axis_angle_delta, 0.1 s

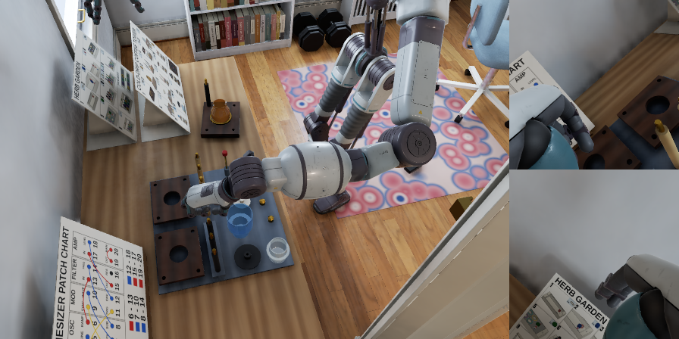R 817 -219 463, 0 0 -100, 100 0 0, 119, tips 21 -14 152, 30 130 154, 6 130 155. L 779 429 182, 3 -2 -100, -90 44 -4, 14, tips 24 -34 133, 26 -83 135, 9 -54 93. Base. Camera 881 1011 1162, -24 -55 -80, -91 41 -1

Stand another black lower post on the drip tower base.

right position: 0.0 0.0 0.0; thumb: 0.0 0.0 0.0; index: 0.0 0.0 0.0; middle: 0.0 0.0 0.0
left position: 0.3 0.9 -0.6; rotation: 0.88 -0.41 -0.25 0.6; gripper: 1.4; thumb: 0.1 0.0 0.0; index: 0.0 0.0 0.0; middle: 0.0 0.0 0.0
base: 0.0 0.0 0.0
